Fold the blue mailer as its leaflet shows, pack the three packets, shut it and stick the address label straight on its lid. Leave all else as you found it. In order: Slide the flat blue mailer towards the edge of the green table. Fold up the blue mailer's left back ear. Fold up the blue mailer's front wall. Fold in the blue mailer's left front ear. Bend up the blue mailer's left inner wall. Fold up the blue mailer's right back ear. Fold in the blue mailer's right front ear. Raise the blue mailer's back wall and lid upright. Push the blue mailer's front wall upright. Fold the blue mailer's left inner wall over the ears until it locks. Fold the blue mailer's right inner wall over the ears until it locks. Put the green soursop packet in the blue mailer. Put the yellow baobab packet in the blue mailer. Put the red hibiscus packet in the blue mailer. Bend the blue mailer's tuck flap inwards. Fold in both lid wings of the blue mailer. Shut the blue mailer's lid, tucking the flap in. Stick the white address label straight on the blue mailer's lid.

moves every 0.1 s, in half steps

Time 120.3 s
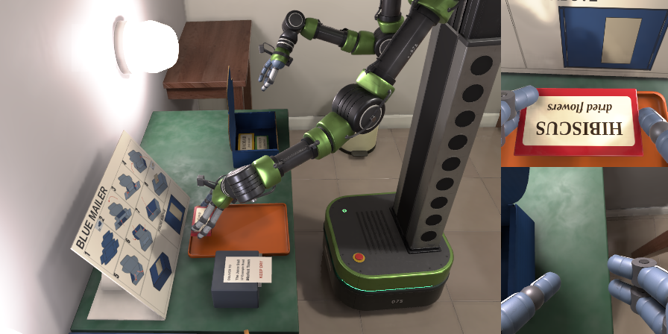C540 R503705619450587499498500600039t500471645i512528646m488528647e615674630 L456722468438579499507506600090t500554646i512454647m488439647e563655492

L503420528t500495500
hold
hold
hold
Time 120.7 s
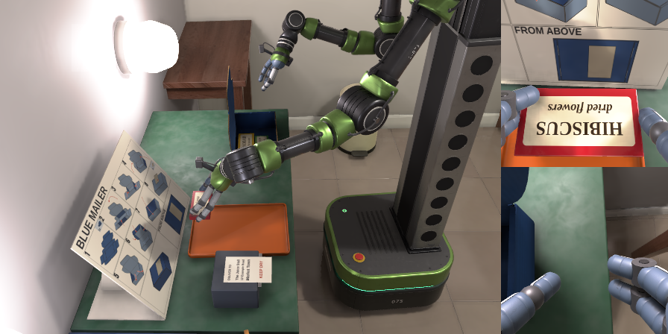C540 R503705619450587499498500600039t500471645i512528646m488528647e615674630 L457712472438579499507506600090t500554645i512454647m488440647e566658495

hold
R497482483491508501500t500495501i500505501m500505500 L538496538
R493466465483514503500t500487501i500513501m500513500 L574494575
R488450449475520505500t500479500i500521500m500521499 L607492607
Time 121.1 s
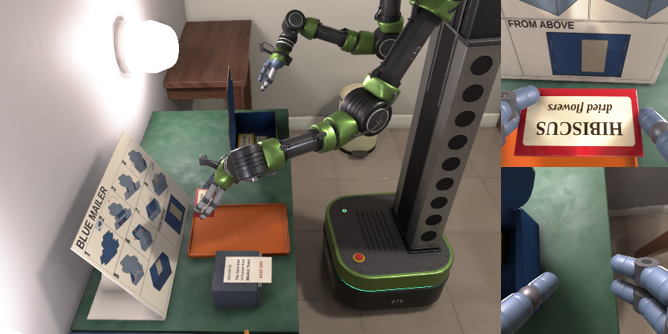C540 R503703617450586498502504600049t500466646i512532647m488532647e615674630 L461712476438579500507506600090t500554645i512454647m488440647e571662498

R488446444473520505500t500475500i500525500m500526500 L614490616
R487446443473520505500t500476500i500524500m500527500 L615490618
R486446441473520505500t500474499i500523500m500523500 L609492619
R486446441473520505500t500482499m500514500 L591494627
